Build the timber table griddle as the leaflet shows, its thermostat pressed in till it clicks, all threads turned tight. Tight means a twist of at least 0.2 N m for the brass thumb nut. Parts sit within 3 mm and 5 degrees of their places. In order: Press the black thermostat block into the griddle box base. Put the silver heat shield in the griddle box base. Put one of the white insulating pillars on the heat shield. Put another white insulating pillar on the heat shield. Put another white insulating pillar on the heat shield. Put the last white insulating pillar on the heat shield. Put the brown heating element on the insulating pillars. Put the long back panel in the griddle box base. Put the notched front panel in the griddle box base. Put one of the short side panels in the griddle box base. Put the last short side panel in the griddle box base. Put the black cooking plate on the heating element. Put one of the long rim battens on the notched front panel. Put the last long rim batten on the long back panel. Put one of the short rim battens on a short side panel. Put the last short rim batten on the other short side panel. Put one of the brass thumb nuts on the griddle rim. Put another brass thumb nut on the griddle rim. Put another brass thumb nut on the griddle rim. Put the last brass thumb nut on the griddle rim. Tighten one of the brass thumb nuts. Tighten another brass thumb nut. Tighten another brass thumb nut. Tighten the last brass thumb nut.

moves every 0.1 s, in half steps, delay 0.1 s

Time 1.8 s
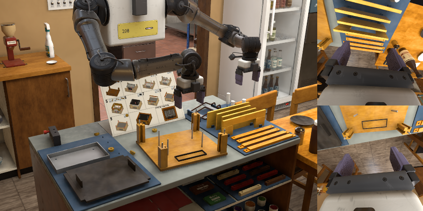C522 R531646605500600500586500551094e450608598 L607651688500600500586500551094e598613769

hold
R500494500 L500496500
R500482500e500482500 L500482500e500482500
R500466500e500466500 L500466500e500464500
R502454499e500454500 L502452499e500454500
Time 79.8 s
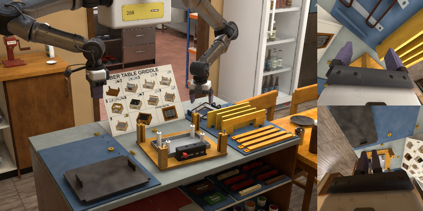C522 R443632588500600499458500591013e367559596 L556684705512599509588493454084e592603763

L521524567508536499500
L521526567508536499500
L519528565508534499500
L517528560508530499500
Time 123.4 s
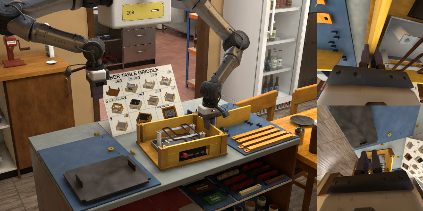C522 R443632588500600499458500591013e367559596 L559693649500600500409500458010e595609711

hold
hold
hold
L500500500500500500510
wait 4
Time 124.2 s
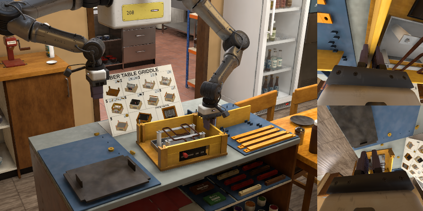C522 R443632588500600499458500591013e367559596 L559693649500600500409500458020e595609711

hold
L500494500
L500480500
L500468500
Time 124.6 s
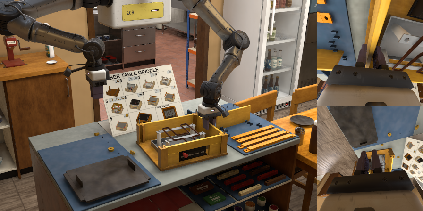C522 R443632588500600499458500591013e367559596 L558692649500600500409500458020e595609712

L503464501
L503466503500496500500
L507468510500490500500
L514470517500482500500
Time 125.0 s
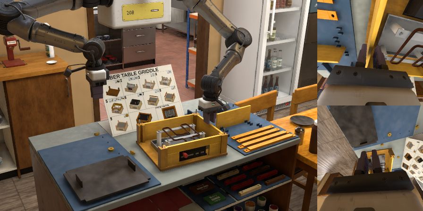C522 R443632588500600499458500591013e367559596 L559685649501600500410500456020e598607713

L521474527500472500500
L528478533500464500507
L528484535501462502500
L530488534501462502500
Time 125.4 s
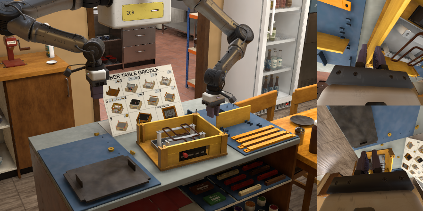C522 R443632588500600499458500591013e367559596 L564680655501600500422500438020e601604720

L530492534500460500500
L531494536500460500500
L530496534500462500500
L530496534500462500500
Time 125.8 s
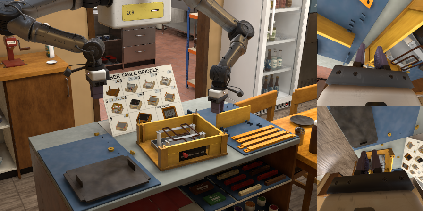C522 R443632588500600499458500591013e367559596 L570678663500600500443500418027e604601729

L530496534500462500500
L531496536500462500500
L531496536500460500500
L530496534500460500500
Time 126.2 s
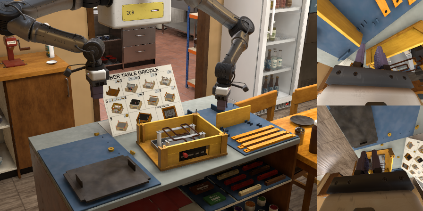C522 R443632588500600499458500591013e367559596 L577677670500600500468500405027e606597737

L530496534500462500500
L530496534500462500500
L531494536500462500500
L530496534500462500500
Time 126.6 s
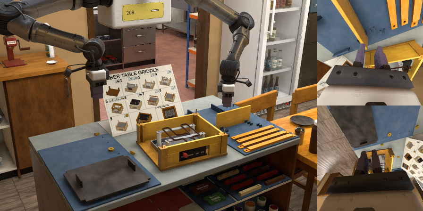C522 R443632588500600499458500591013e367559596 L583676677500600500497500400027e607593745

L532496534500460500500
L530498534500460500500
L531498536500462500500
L530502534500462500500
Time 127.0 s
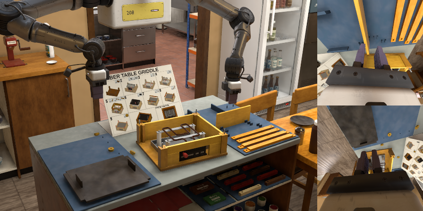C522 R443632588500600499458500591013e367559596 L589675685500600500526500403027e608588752

L529504533500464500500
L524508528500470500500
L517512520500480500500
L507512510500488500500
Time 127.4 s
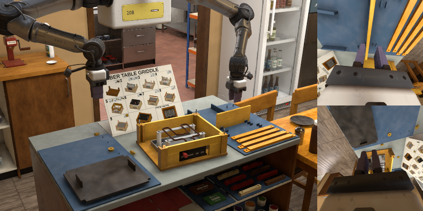C522 R443632588500600499458500591013e367559596 L595677692500600500549499413027e608583757

L503508503
L501502502
hold
hold
hold
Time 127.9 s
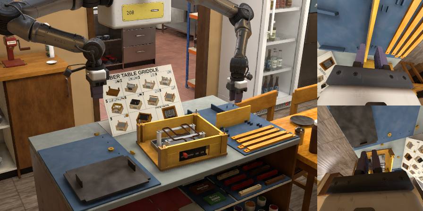C522 R443632588500600499458500591013e367559596 L596678692500600500551499414027e608584758

L497512499
L496524499503500501500
L494542500
L496552501
